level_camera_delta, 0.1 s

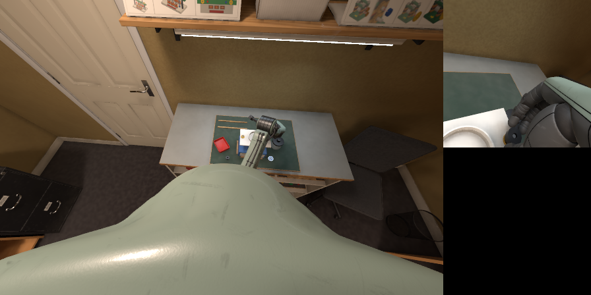R 280 736 471, -1 100 1, 82 0 57, 25, tips 19 34 149, 31 78 150, 8 78 150, -13 48 78. Camera 915, 0 88 48, 100 0 0

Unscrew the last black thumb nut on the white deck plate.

R499501501499537500499t500501500i500501500m500499500r500500501
